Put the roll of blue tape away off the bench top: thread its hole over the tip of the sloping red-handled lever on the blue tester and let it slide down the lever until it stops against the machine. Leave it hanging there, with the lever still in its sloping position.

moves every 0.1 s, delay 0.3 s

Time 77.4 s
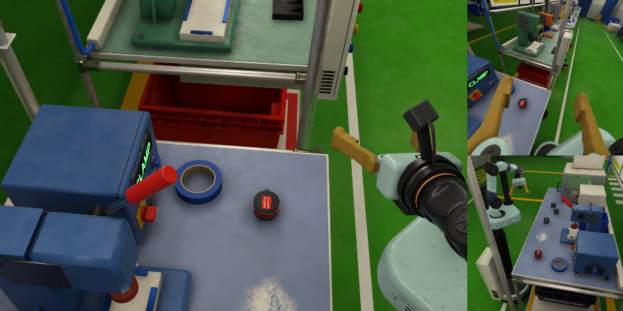C551 R545622360484541590599511512100e590587342

hold
R497505504499499499500
R491513510498498499500
R484522517497496498500
R478530523496494497500
R474535527495493497500
R473537527494492497460
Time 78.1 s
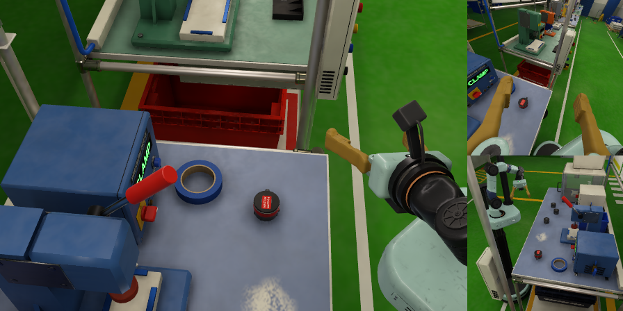C551 R543625363483542589599510514100e590587342

R473538527494492497460
R474538527494492496464
R474537527494492496500
R473537527494491497500
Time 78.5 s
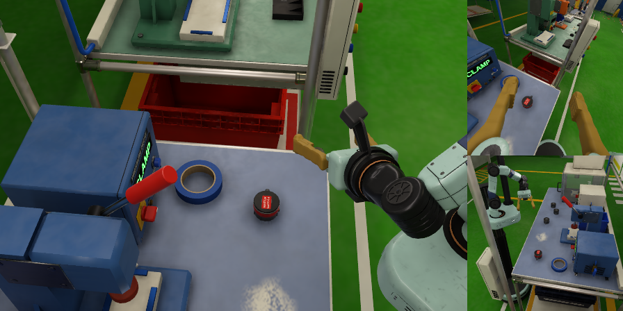C551 R531641375477549584597506522073e587587343

R473537527494491497500
R473537527495492497500
R473537527495492497500
R473538527494492497500
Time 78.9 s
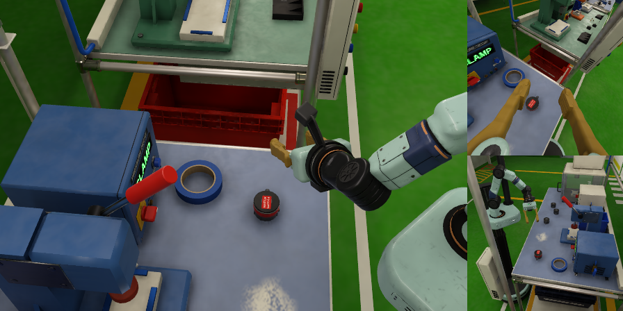C551 R520657387472557577595503532050e577590345

R474538526494492497500
R474538526495492498500
R474538526495492498500
R475539526495492497500
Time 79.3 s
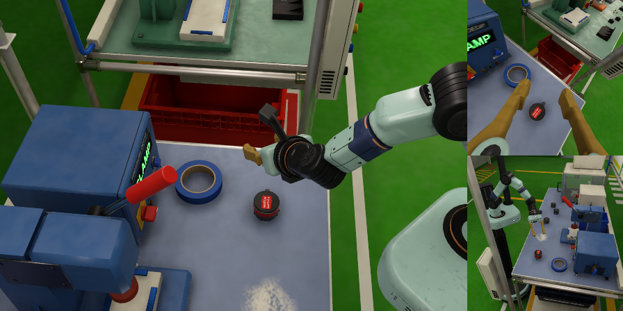C551 R508673399468565569591500542050e563597351

R477540525495492497500
R478541523496493498500
R482537519497496499500
R487531514
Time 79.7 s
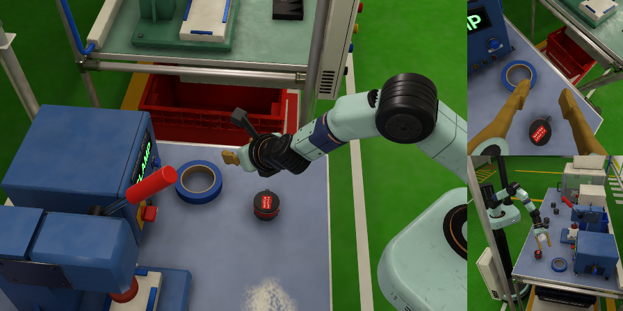C551 R497691410465571560586499551050e553610361

R492520509500499501500
hold
R499501501
hold
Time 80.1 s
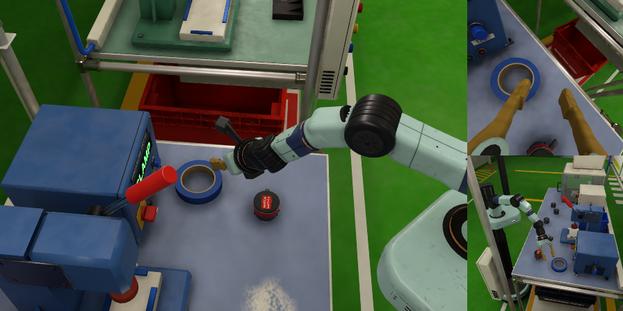C551 R491706418464574556583499555050e547626369

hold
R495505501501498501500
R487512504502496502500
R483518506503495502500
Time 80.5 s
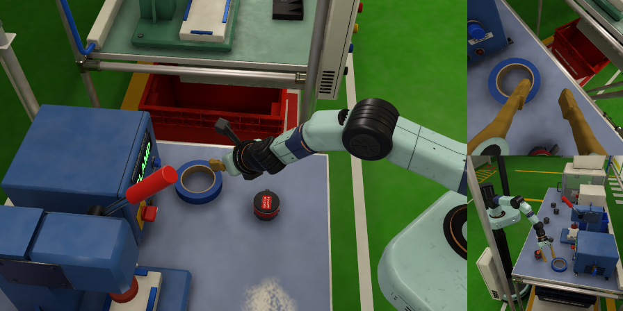C551 R490707418463574556583500555050e547629370

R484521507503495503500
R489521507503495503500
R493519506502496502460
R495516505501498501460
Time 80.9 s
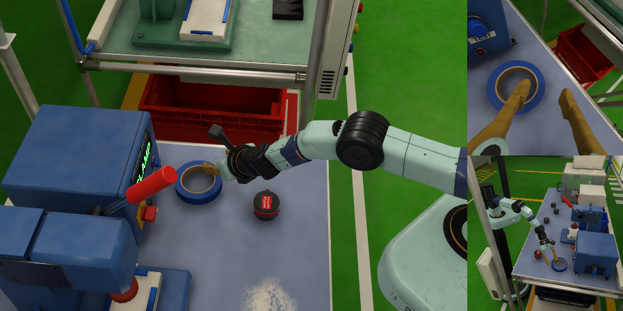C551 R485712420458571556580500560050e546636370

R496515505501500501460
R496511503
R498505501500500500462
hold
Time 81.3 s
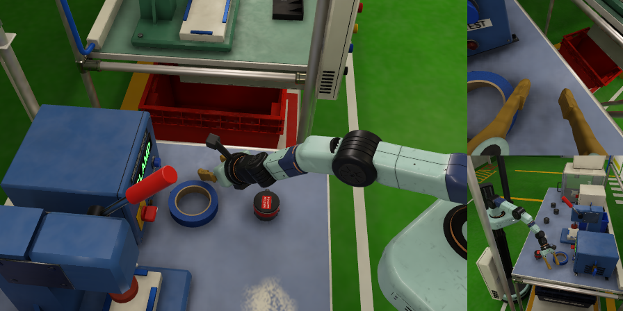C551 R483720422454569556577500563047e546648371

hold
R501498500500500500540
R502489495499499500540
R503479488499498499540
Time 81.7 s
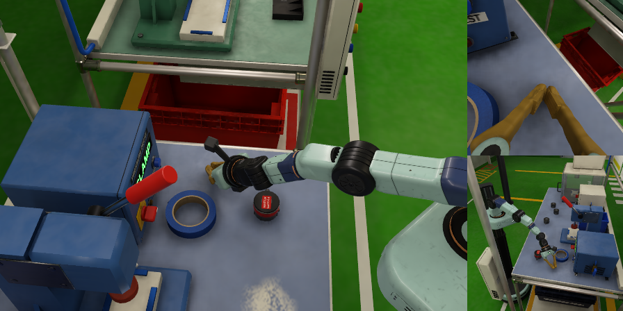C551 R482722423454569557578500563000e547654371

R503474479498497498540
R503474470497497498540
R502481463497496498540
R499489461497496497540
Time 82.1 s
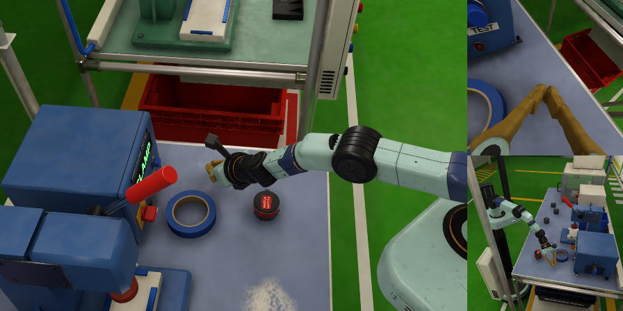C551 R482716419454570555576500565000e546645371

R497495464497497497540
R498499471498498498529
R499500484
R500500495
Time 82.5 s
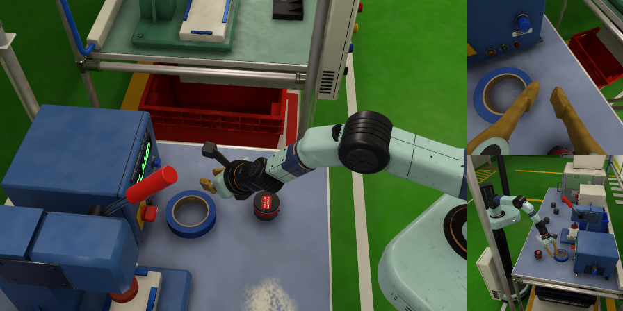C551 R482709404453573549573500569035e545631365

hold
hold
hold
R498510502
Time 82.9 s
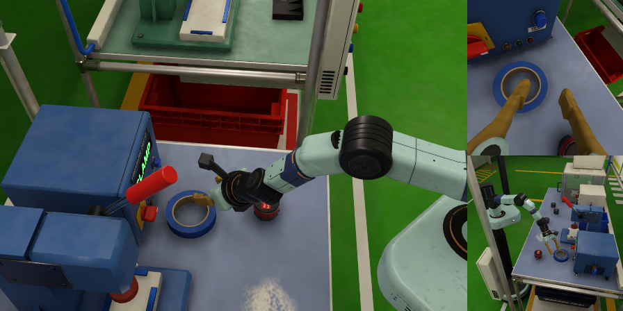C551 R482709398453574548572500570050e544629361

R495520505
R494524506
R494522506500500500460
R495518505500500500460
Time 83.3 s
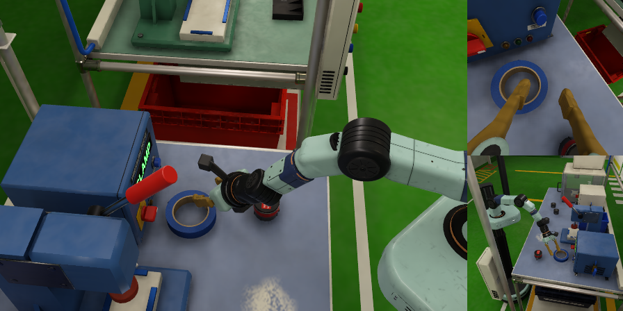C551 R481712399453574548572500570050e543630361

R496515504500500500460
R498509502500500500460
R500503501500500500472
hold
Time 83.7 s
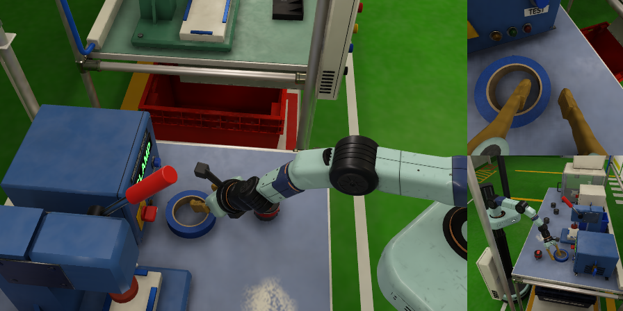C551 R479721401454575548572500569040e543642362

hold
hold
hold
R503490500500500501500
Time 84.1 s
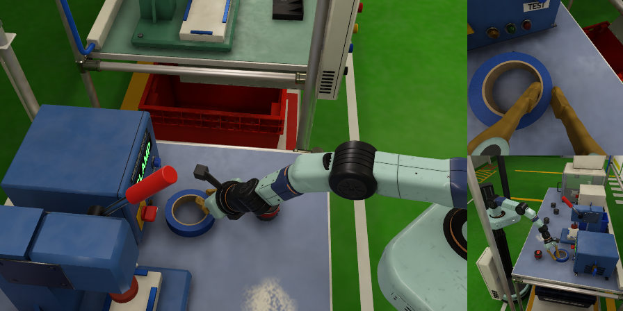C551 R479722401454575548572500569016e543645362

R507478498500500502500
R510465495499501504500
R513457492497502507500
R514452488496502510500
R513452485496503511500
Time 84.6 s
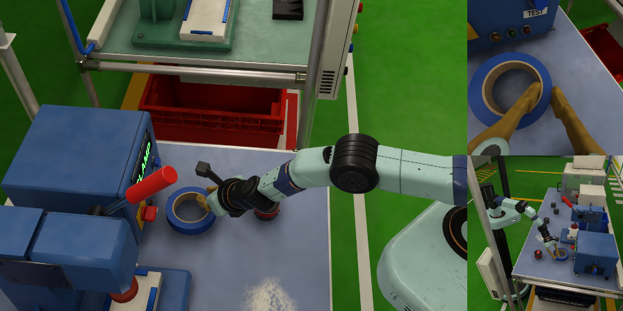C551 R480718401453574548572501570015e543639363

R511452483496503511500
R510452482496503511500
R510452482496503511500
R510453482496503511500
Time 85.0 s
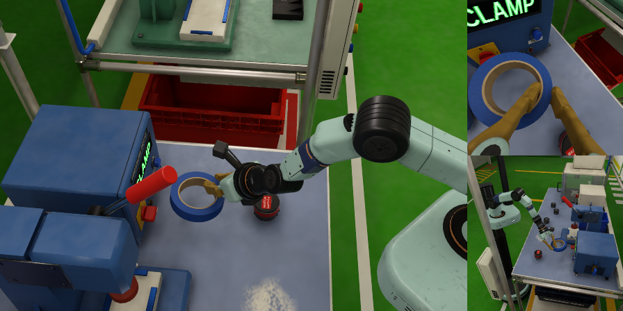C551 R485698396444569546573514567015e548617361

R510452482496503511500
R510452482496503512500
R509452481496502512500
R509452481496502511500
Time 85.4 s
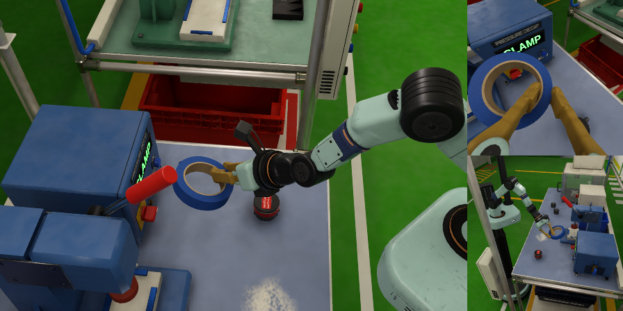C551 R490678388436562544572529563015e559601355

R508451480496503511500
R506452479496503512500
R503453476496503512500
R499455473497502511500
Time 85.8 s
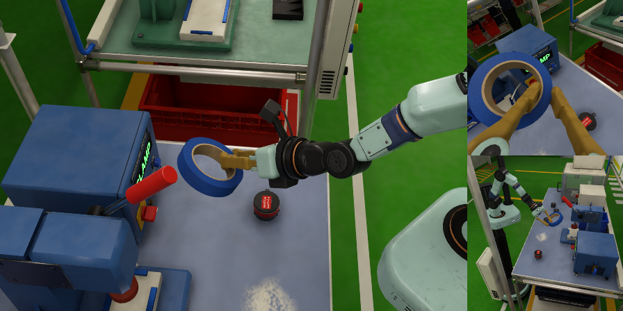C551 R494658380428554543568545558015e574591350

R492460469497502509500
R487467467498501507500
R484479471499500504500
R485489478
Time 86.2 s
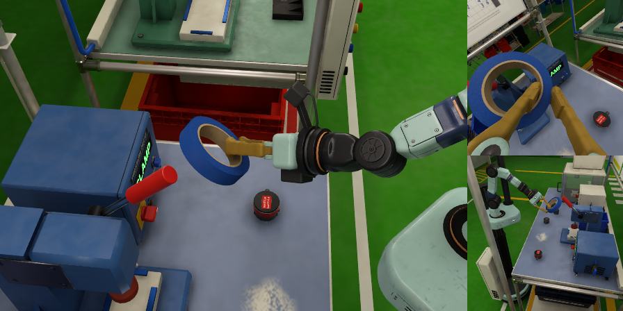C551 R496638370421544544562558553015e587587347

R490495488
R497498496
hold
hold
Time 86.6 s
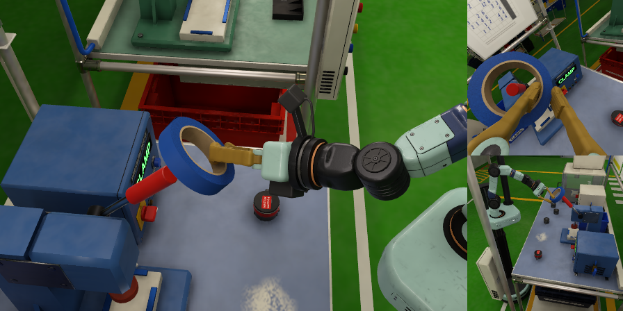C551 R490629358420540545559563551015e584588344

hold
R494508499
R487517498
R481521499
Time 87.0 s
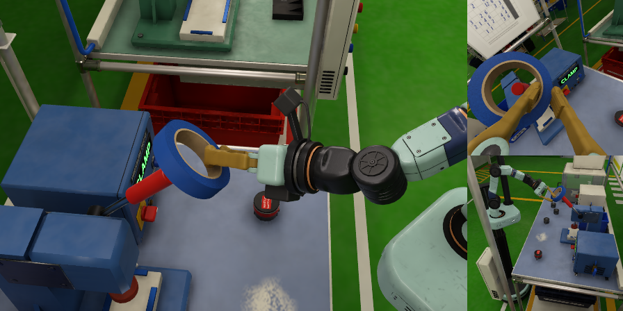C551 R489628357419539544559563551015e583588344

R479521501
R479521502
R480521502
R480521500
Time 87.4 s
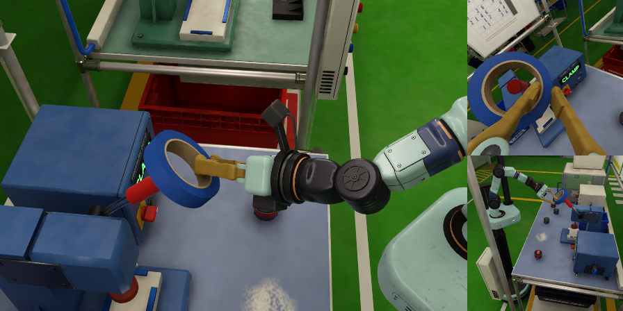C551 R484634356420539544559563551015e577590342

R480521500
R481521500
R483519500
R487516500
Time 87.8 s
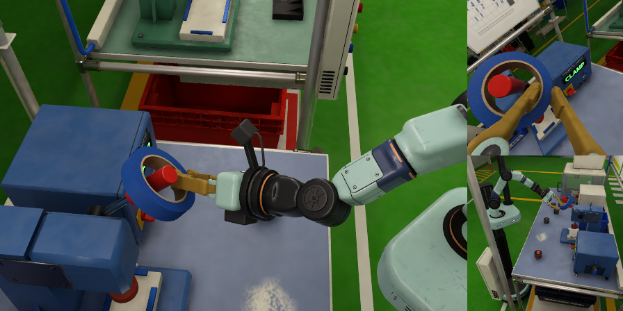C551 R475643357420540544559563551015e566596341

R491514500
R493513500
R495511501500500500521
R497506501
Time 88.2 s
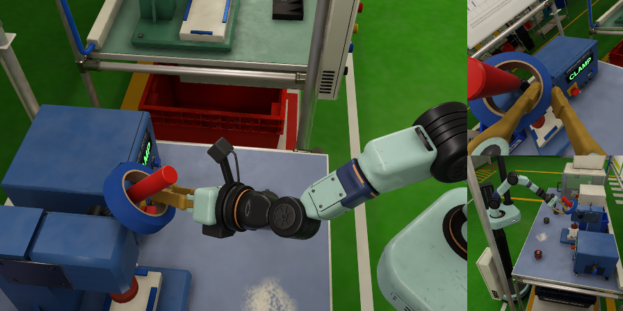C551 R467652357420540544559563551015e558602340

hold
hold
hold
hold
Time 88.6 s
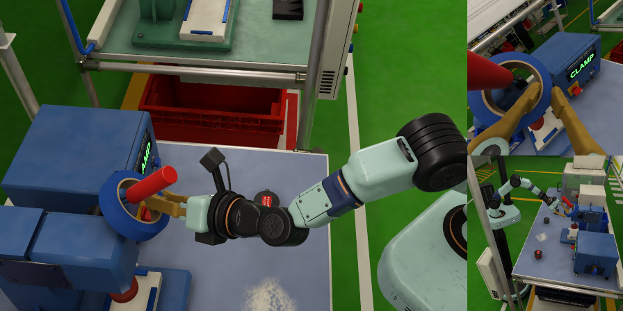C551 R465657357420540544559563551015e554606339

hold
hold
R509494498
R519488495
